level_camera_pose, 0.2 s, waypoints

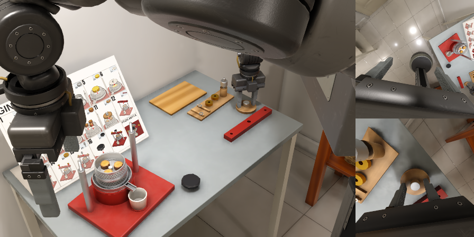R 233 883 1235, 0 100 0, 97 0 23, 45. L -168 391 391, 0 100 0, 1 0 100, 110. Base. Camera 909, -2 61 79, 100 2 0
R558721559500600500597500523045 L458598348500600500501500600110 B500500500

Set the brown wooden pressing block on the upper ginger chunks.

R558721559500600500597500523014 B500500499
